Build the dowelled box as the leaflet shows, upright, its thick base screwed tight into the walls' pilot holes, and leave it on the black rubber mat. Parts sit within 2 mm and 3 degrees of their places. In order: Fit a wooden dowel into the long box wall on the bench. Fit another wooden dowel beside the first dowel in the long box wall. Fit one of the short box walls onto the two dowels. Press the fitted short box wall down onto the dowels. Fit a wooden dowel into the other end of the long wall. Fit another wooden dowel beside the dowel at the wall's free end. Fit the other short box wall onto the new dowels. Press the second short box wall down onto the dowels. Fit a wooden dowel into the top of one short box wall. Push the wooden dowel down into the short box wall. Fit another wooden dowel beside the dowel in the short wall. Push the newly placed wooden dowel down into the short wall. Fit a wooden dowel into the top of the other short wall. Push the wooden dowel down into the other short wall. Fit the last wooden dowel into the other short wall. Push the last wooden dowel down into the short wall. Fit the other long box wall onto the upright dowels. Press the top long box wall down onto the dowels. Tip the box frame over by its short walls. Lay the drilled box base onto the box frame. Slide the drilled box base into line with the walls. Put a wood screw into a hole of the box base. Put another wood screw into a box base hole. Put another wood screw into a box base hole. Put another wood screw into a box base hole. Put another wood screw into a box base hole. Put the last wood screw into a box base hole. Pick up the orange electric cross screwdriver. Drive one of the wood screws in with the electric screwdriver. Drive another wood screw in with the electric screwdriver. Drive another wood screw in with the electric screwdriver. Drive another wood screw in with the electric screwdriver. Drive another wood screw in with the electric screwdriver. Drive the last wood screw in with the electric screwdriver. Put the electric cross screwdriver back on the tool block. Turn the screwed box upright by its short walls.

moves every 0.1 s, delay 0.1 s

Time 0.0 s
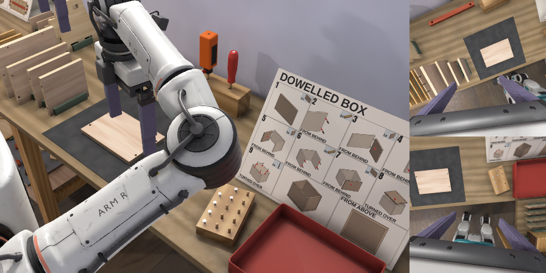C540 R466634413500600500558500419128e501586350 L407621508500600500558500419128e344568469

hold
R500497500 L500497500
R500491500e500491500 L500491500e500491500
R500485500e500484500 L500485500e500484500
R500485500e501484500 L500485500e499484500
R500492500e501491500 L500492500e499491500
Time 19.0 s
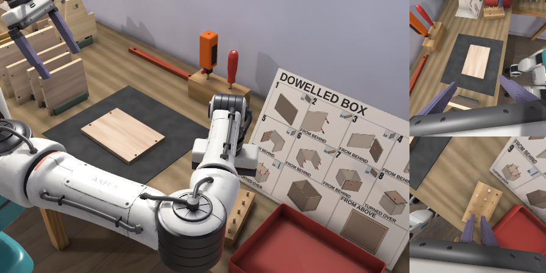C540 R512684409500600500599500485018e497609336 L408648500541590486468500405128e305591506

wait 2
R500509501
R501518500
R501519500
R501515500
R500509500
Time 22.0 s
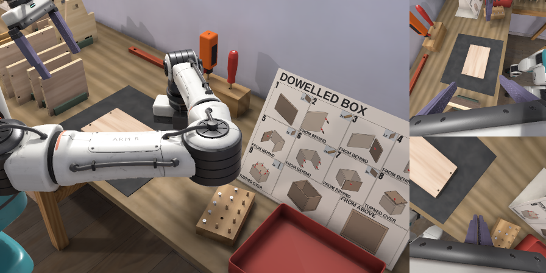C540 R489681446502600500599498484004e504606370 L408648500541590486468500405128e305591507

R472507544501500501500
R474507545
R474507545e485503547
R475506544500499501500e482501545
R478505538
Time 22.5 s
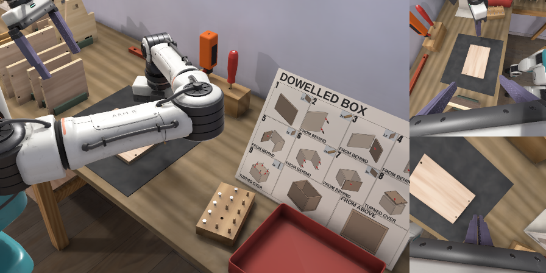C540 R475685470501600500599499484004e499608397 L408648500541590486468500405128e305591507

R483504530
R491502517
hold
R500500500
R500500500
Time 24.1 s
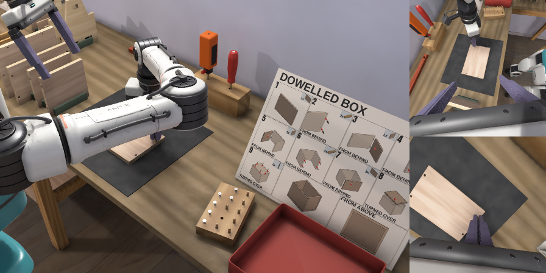C540 R469693480500600500599500484004e492613410 L408648500541590486468500405128e305591507

R500509500
R500508500
hold
hold
R500507500500500500514
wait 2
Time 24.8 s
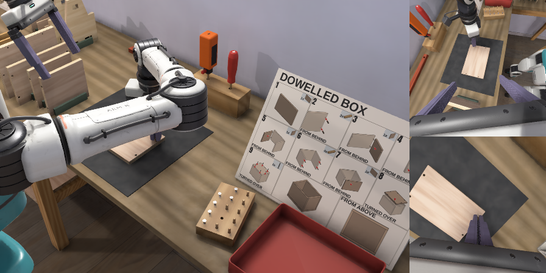C540 R469694480500600500599500484004e492613410 L408648500541590486468500405128e305591507

hold
hold
hold
hold
hold
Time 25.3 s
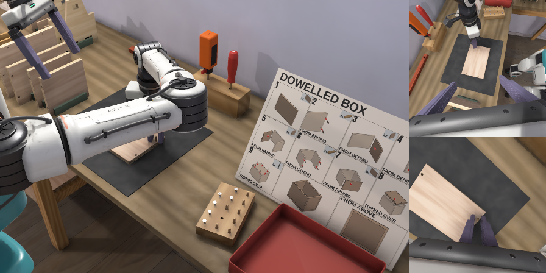C540 R469696480500600500599500484018e492614410 L408648500541590486468500405128e305591507

R500487500
R501474497
R509474483e512483481
R518482466
R523488457
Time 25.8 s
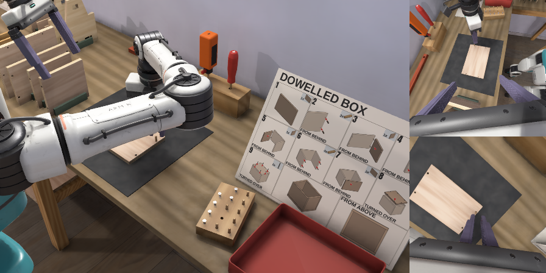C540 R470688477501600500599499484018e495609406 L408648500541590486468500405128e305591506

R524491454500500500500
R525494453
R526496453
R526497452e506496451
R526498452
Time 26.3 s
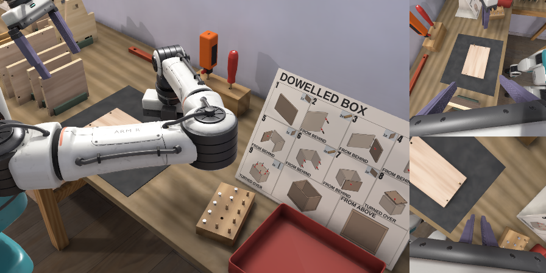C540 R485683450501600501599499484018e504607380 L408648500541590486467500405128e305592506

R525498453
R525499453
R525500453
R525502452
R524503452
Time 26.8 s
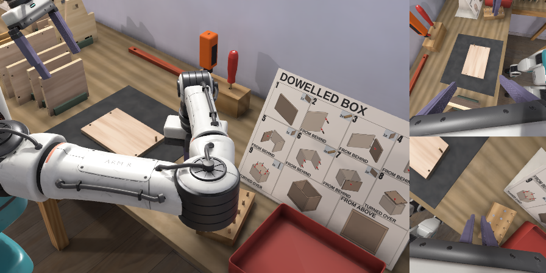C540 R499682424501600501599500484018e502608351 L408648500541590486467500405128e305592506

R522503453499500501500
R519503459
R515502468
R508501482
R503501494
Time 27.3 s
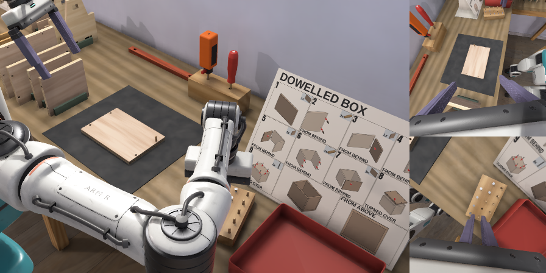C540 R509684403500600501599501484018e494609330 L408648500541590486468500405128e305592506

hold
hold
hold
hold
hold
R500509500
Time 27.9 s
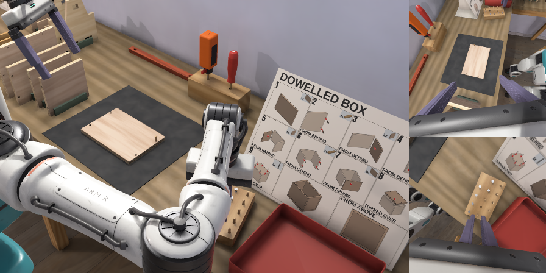C540 R509684402500600500599500484018e493609329 L408648500541590486468500405128e305592506

R499517501
R500519500
R500515500
R500508500
R500502500500500499500
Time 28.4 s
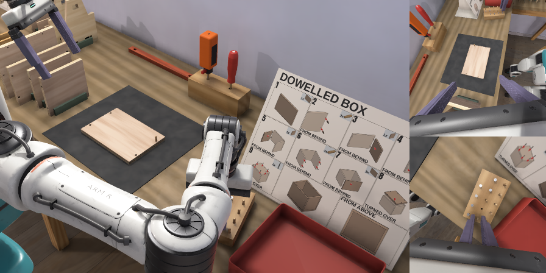C540 R509692402500600500599500484018e494610330 L408648500541590486468500405128e305592506

hold
R500500500
R500500500500500500482
hold
hold
hold
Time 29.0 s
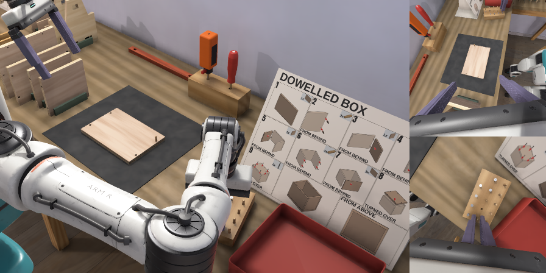C540 R509692402500600500599500484005e494610330 L408648500541590486468500405128e305592506

hold
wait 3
R500489500
R498477502
R490473511500500501500
R481475521
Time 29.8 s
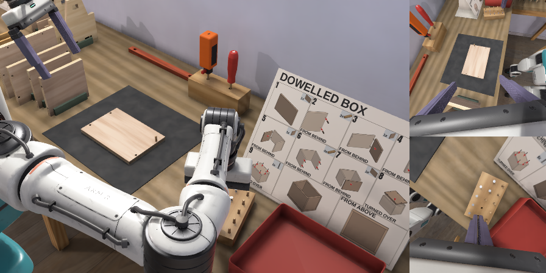C540 R509687403501600500599500484004e494610329 L408648500541590486468500405128e305592506

R473483531500500501500
R467491537e515495532
R465497539e515493538 Le500498500
R466500540501500500500e514494542
R467501541e511495546
